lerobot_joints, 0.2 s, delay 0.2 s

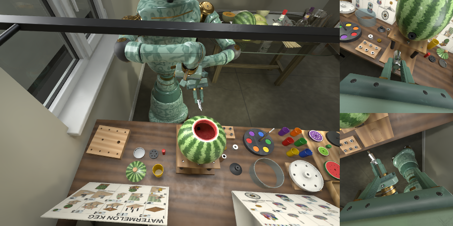R joints 107 22 -87 75 -115 128 40, 496 -102 344, -22 8 -97, -49 -87 3, 92. L joints 72 17 -84 109 48 -100 -70, 529 -19 207, 77 -17 -62, -20 -98 2, 22. Torso joints 360. Base. Camera 958 -394 877, -51 23 -83, 40 92 1
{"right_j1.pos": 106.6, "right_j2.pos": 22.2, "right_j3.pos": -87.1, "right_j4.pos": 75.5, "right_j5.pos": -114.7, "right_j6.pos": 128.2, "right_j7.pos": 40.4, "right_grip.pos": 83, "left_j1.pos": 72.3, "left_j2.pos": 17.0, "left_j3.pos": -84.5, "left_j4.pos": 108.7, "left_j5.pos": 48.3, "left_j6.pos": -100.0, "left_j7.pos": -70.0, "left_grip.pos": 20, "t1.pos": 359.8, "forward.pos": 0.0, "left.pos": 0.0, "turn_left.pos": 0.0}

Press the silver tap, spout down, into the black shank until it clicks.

{"right_j1.pos": 113.0, "right_j2.pos": 13.6, "right_j3.pos": -101.4, "right_j4.pos": 61.4, "right_j5.pos": -110.6, "right_j6.pos": 134.9, "right_j7.pos": -4.6, "right_grip.pos": 83, "left_j1.pos": 70.4, "left_j2.pos": 18.4, "left_j3.pos": -93.8, "left_j4.pos": 100.9, "left_j5.pos": 11.2, "left_j6.pos": -71.0, "left_j7.pos": -74.4, "left_grip.pos": 9, "t1.pos": 359.8, "forward.pos": -0.1, "left.pos": 0.0, "turn_left.pos": 0.0}
